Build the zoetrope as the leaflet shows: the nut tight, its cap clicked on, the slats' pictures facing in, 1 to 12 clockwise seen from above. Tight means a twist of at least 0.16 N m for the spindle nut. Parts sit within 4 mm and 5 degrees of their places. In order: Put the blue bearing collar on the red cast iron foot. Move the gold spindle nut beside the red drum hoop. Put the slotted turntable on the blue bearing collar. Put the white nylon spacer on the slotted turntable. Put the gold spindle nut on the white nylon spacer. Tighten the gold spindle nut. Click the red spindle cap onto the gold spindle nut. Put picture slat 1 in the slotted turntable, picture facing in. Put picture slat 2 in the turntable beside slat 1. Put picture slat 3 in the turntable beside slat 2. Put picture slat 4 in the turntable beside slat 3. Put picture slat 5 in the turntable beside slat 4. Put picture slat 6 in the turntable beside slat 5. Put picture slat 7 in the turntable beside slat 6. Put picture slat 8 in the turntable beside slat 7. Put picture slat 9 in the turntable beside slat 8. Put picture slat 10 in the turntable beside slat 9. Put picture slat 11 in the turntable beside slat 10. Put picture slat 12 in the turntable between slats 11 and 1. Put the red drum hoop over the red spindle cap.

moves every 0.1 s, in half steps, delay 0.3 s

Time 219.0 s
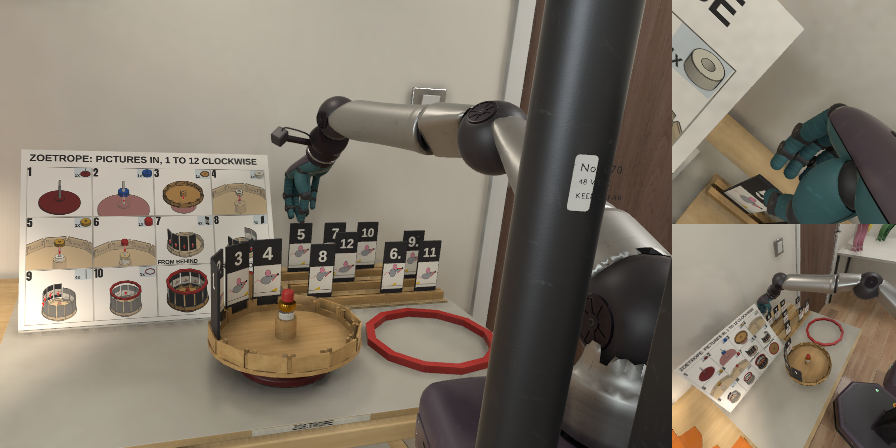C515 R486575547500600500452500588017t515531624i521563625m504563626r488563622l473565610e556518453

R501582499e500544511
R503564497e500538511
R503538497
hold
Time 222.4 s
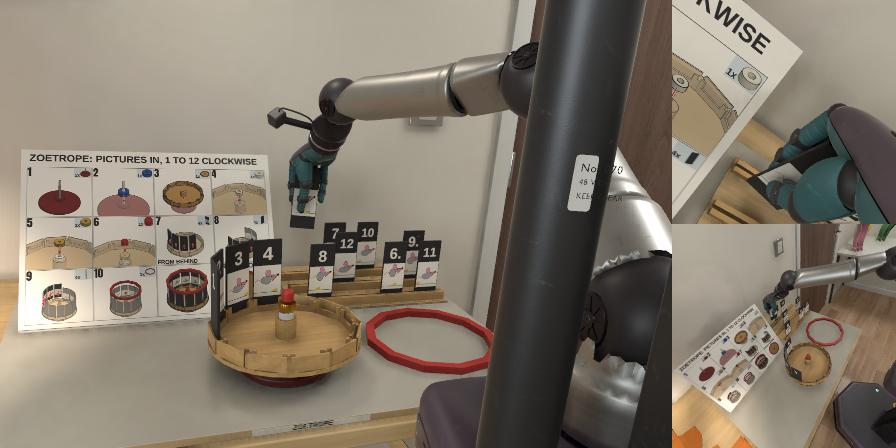C515 R488564528496600500465499594000t515538624i521555625m504552625r488549622l472549609e565498445

R520492365497530508500e498420402
R519506366497530508500e492432405
R515532383498526507500e483454427
R510564413498520504500
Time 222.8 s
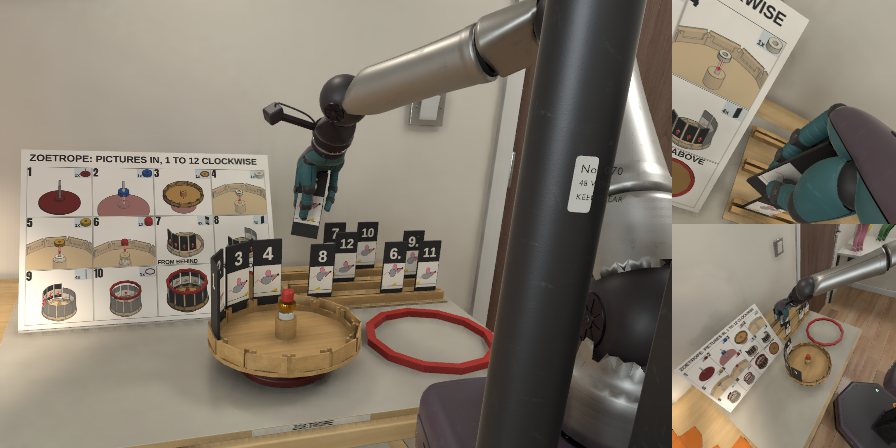C515 R491562506490600500482498598000t515539624i521555625m504552625r488549622l472549609e568481429

R501578443
R491572464
R488548476
R492524483
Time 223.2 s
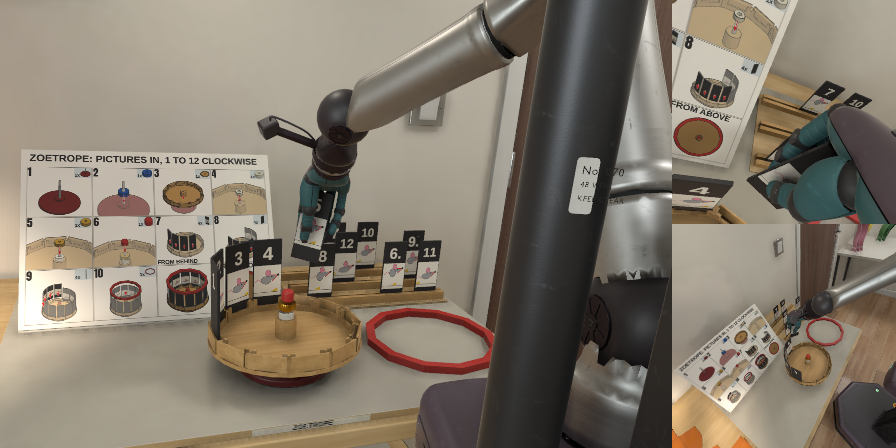C515 R493568488487599501496498600000t515539625i521555625m504552626r488549622l472549609e566472416

hold
hold
hold
hold
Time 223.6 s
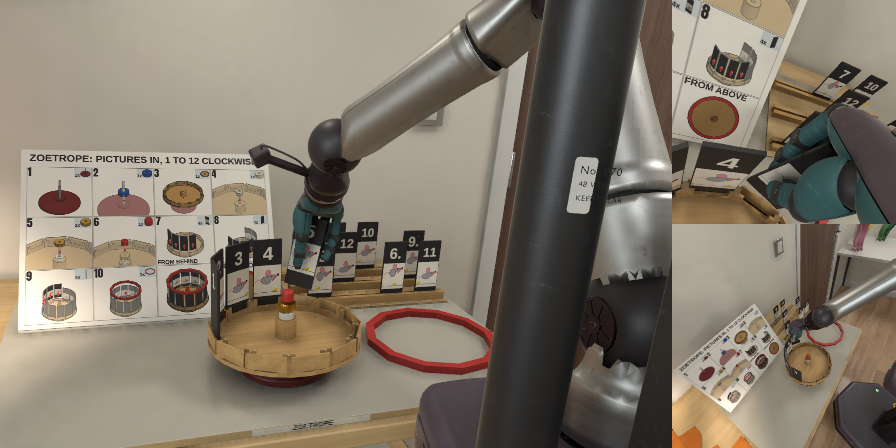C515 R491576484487599500497499600000t515539625i521555625m504552626r488549622l472549609e561473417

R500500500499498499500
R499500499496492496500
R499504499494490494500
R501506499
R503510497
R504512496
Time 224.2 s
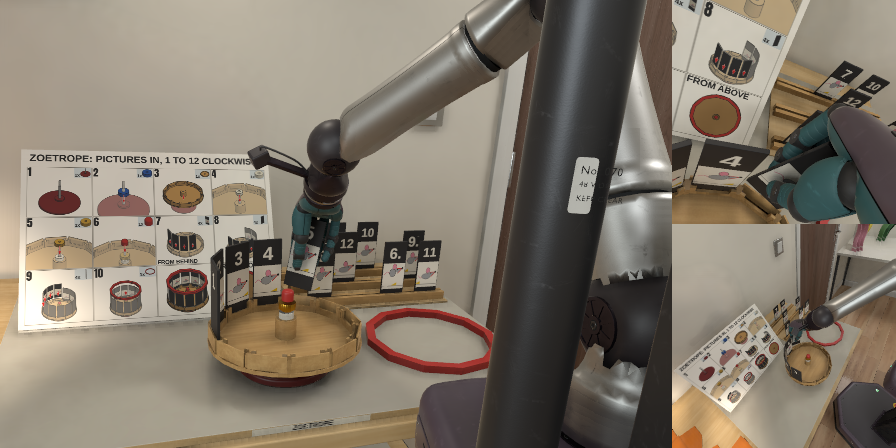C515 R491577484487599499495500600000t515539625i521555625m504552626r488549622l472549609e561473418

R504512496
R503512497
R503512497501502501500
R503510497
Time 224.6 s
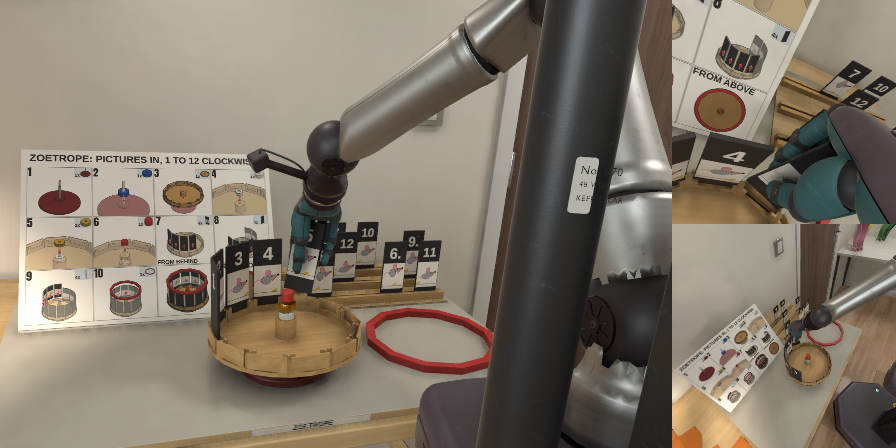C515 R491578484489599497492502600000t515539625i521555625m504552626r488549622l472549609e562474419

R506508497500504500500
R510504496500504500500
R513502496500506500500
R511502495501508499500
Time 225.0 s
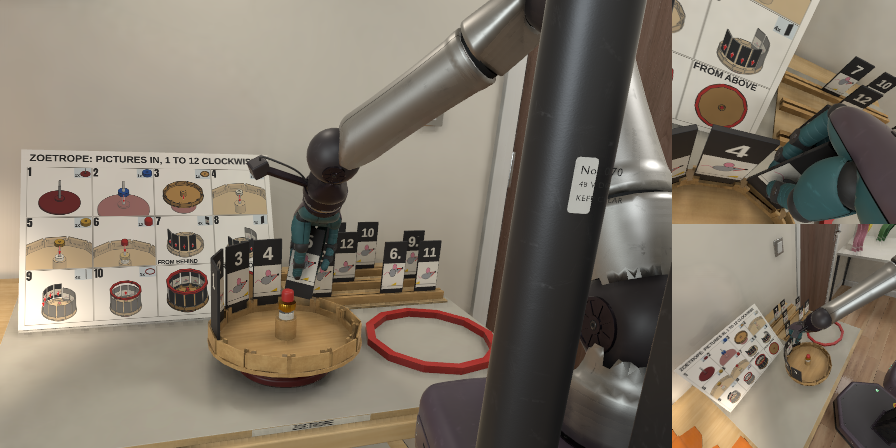C515 R491581483489599498493502600000t515539625i521555625m504552626r488549622l472549609e561475420

R507502496502506493500
R502506496500502489500
R497508497502500487500
R496510496502500487500
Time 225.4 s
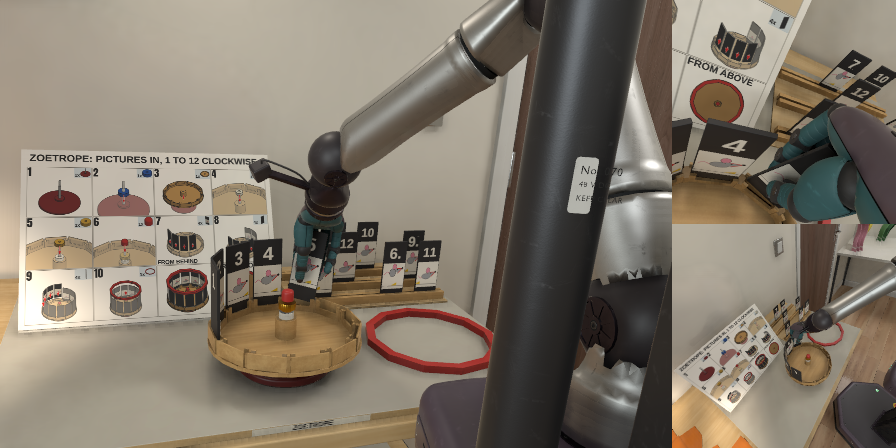C515 R492582483489599498496502600000t515539625i521555625m504552626r488549622l472549609e560474419

R496512496502500487500
R496512498502500487500
R496512498500500489500
R497514497500500489500
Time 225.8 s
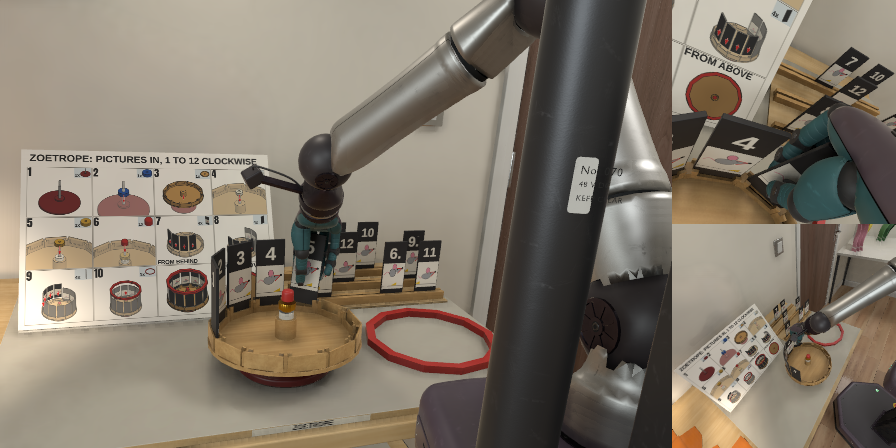C515 R492583483496600499497501600000t515539625i521555625m504552626r488549622l472549609e557476420

hold
R500506497
hold
hold
